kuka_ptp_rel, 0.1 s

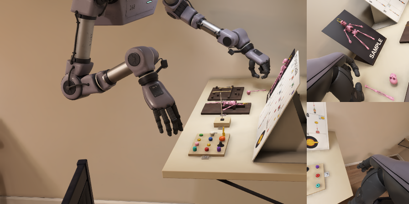R joints -20 10 136 0 -90 40, 326 -305 162, -8 23 -97, 84 -50 -19, 96, tips 15 -12 123, 26 105 124, 5 106 125, -16 106 122, -40 102 103. L joints -32 55 100 51 -23 -7, 358 516 61, 9 6 -99, -97 25 -7, 5, tips 15 -32 109, 22 -61 109, 5 -43 74, -11 -40 66, -27 -38 59. Torso joints 690. Base. Camera 1076 -1579 724, -50 80 -32, 86 50 -11

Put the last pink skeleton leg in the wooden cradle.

L: PTP_REL {A1 -0.56, A2 -1.98, A3 0.14, A4 -10.80, A5 -0.50, A6 11.49}
